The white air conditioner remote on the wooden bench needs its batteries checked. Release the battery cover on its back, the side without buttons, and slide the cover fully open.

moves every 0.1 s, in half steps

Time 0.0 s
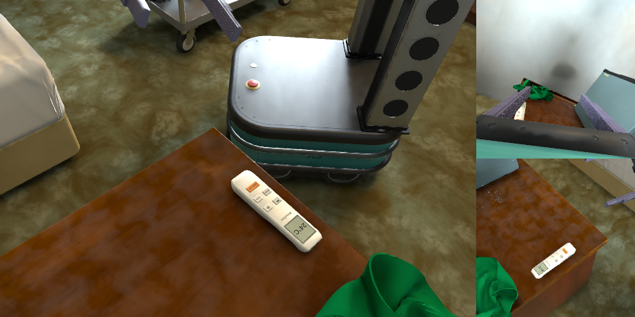C551 R489573365543507410419460458128e478560442

R500500500500500500494
R504510498504498500500
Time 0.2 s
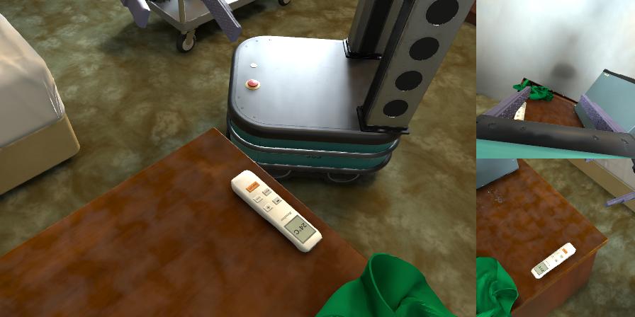C551 R489573365543507410419460458128e478560442

R508526493513496498500
R516548488525492496500
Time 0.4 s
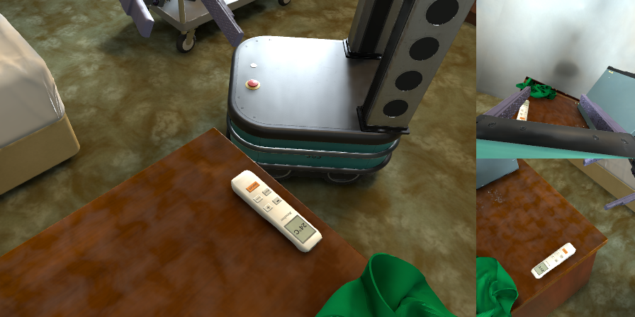C551 R490577364545512411419463454126e478560441

R524570482537488496500
R530590476548486498494
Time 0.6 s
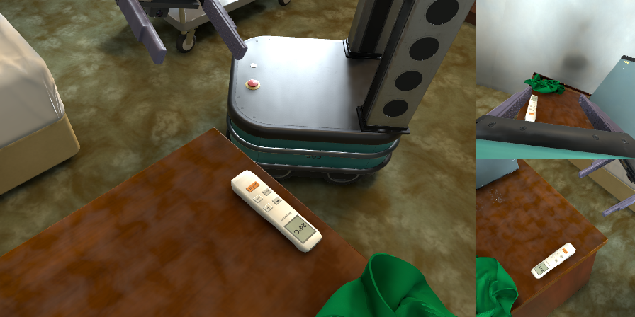C551 R493585362549524416421472446116e477560437

R536604474556488500500
R534612478555490502494
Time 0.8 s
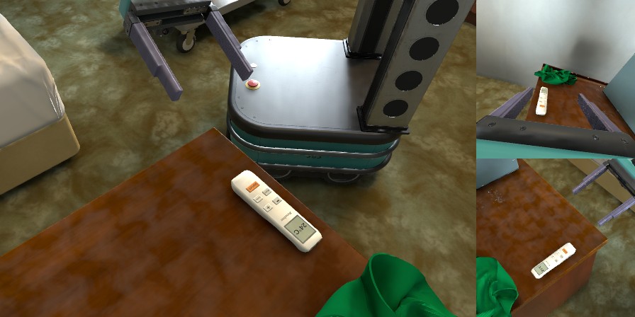C551 R497596359553539425423484438110e477560430

R530616480548492505500
R521608484538494506494
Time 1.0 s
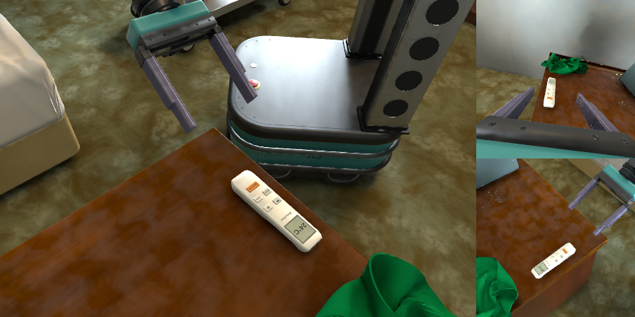C551 R500608357554552434425493434104e478563422

R516592488529498505500
R511570493520498505494
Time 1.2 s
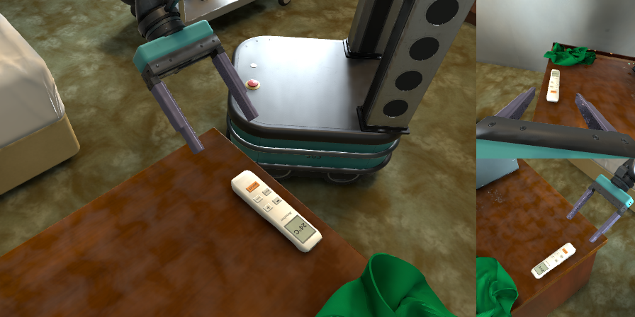C551 R501617356554558439426499433098e479567417

R507552495511500504500
R504530498505500503494
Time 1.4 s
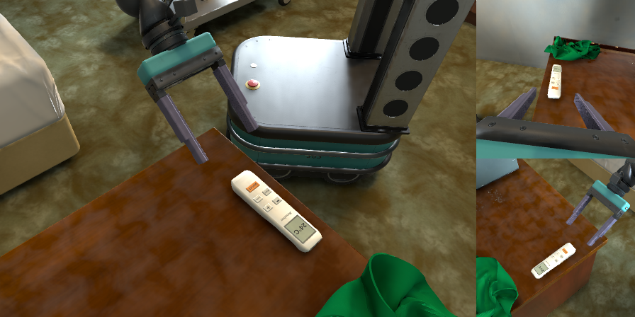C551 R502622356553561441426500433092e480570414

hold
R500500500502500501494
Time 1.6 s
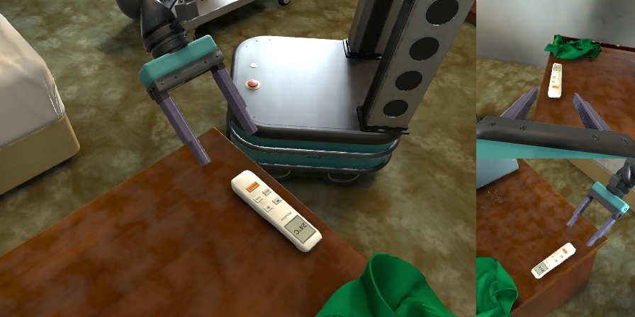C551 R502623356553561441426500433086e480571414

hold
R500500500500500500494
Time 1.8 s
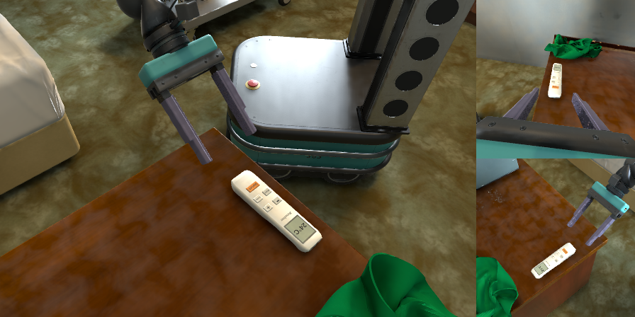C551 R502623356553562442426500433080e481570414

hold
hold
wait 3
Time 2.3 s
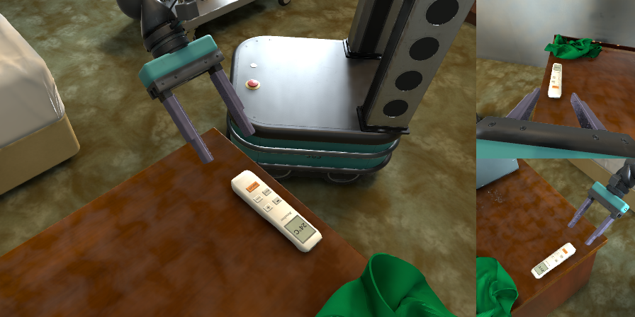C551 R502623356553561442426500433080e480571414

R508510491500500500494
R517522482
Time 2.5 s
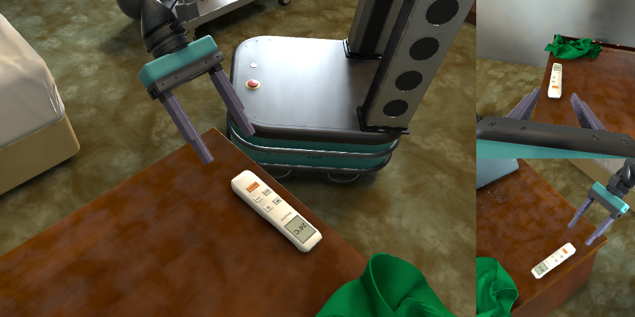C551 R503623355553561442426500433080e481571413

R523532476500498500500
R526536476
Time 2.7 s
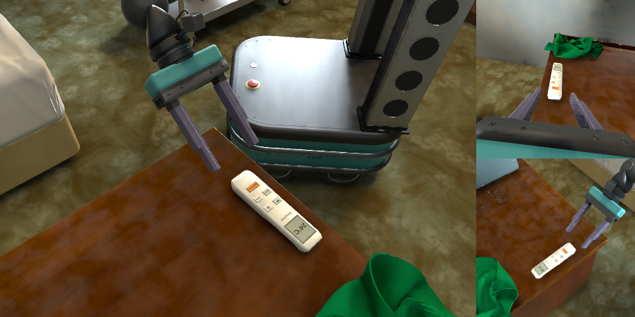C551 R505627353553562442426500432074e482574411

R523538476500498500496
R521538480
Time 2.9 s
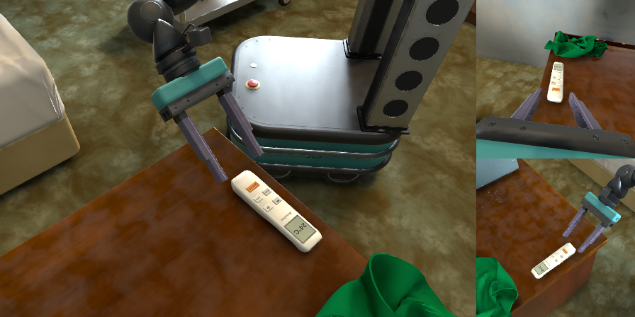C551 R507631350554561442427500432070e484577408

R515532486
R508522491
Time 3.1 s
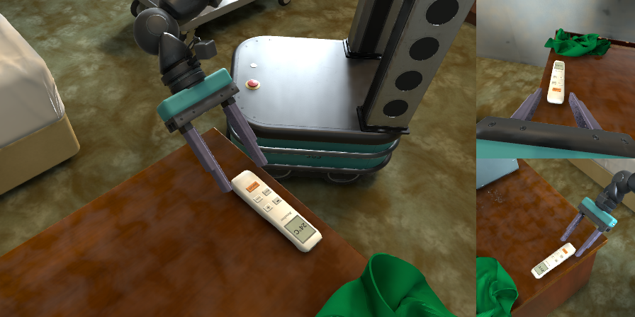C551 R509634348554561442427500432070e485581406

R503512495
hold
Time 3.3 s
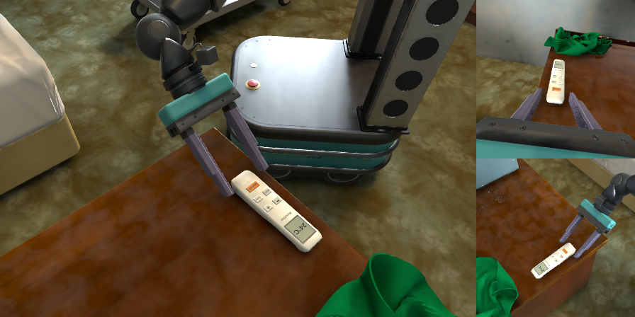C551 R510636348554562442427500432070e486582406

hold
hold
R500498500
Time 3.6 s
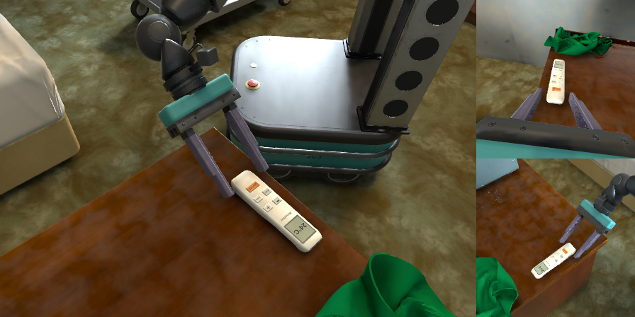C551 R510636348554562442427500432070e486582406

hold
Re502502501
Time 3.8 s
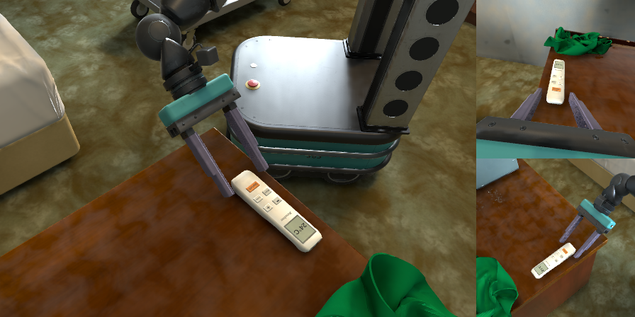C551 R510636348554562442427500432070e486582406

Re502504501
Re501506503
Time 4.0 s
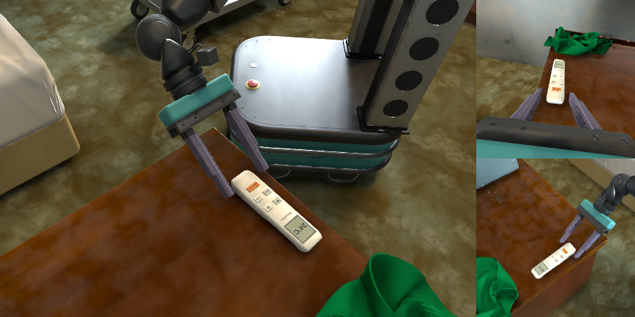C551 R510636348554562442427500432070e486582406

Re503506502
R500498500e502504501
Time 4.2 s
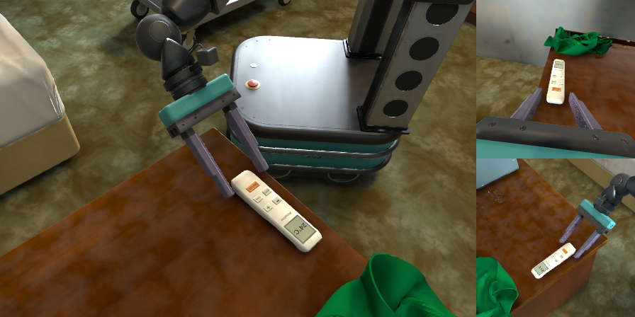C551 R510636348554562442427500432070e486583406

R500500500e501506503
hold
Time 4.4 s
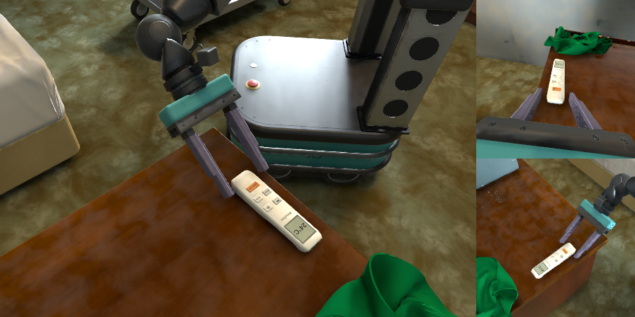C551 R510636348554562442427500432070e486583406

hold
hold
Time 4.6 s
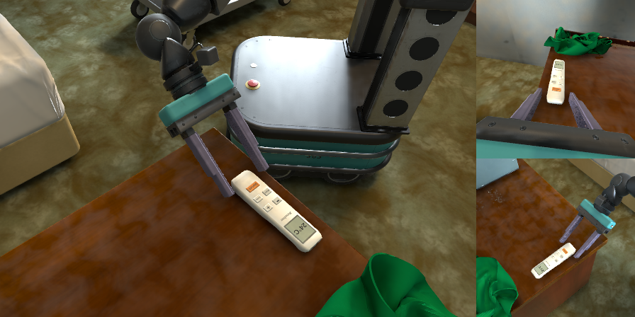C551 R510636348554562442427500432070e486583406

hold
hold
R501504498
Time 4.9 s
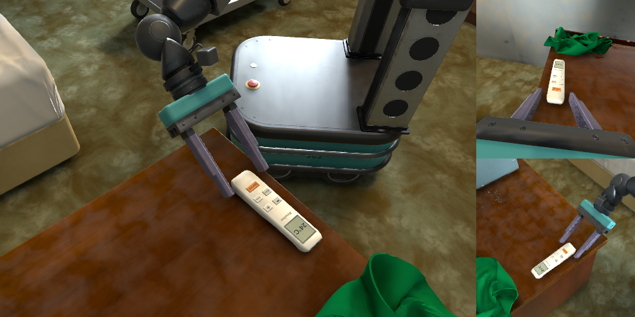C551 R510636348554561442427500432070e486583406

R502510497500502500494
R502508497
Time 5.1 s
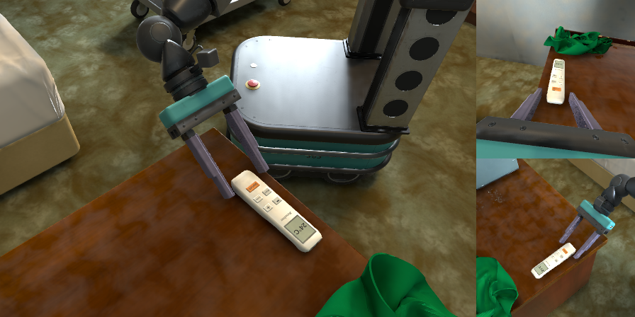C551 R510637347554561442427500432070e486584406

hold
hold
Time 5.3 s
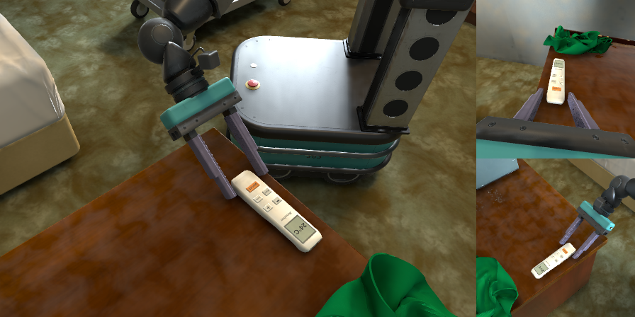C551 R510637347553561442426500432064e487584406

R500500500500500500494
hold
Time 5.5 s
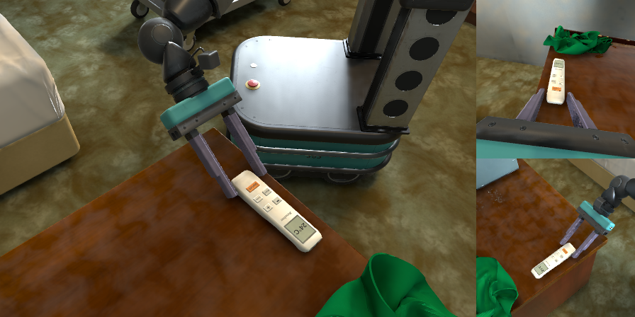C551 R510637347553561442426500432058e487584406

R500500500500500500494
hold
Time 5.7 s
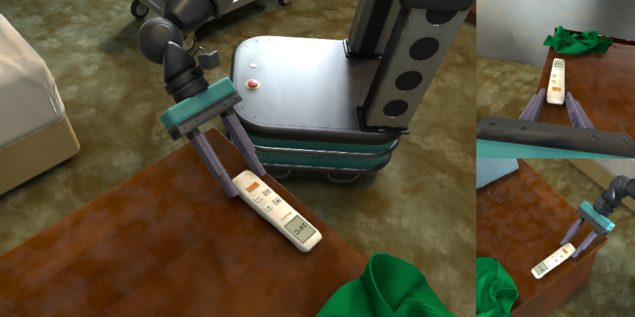C551 R510637347553561442426500432052e487584406

R500500500500500500494
hold
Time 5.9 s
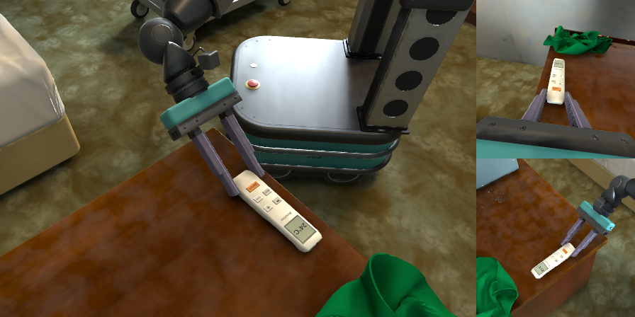C551 R510637347553561442426500432046e487584406

R500500500500500500494
hold
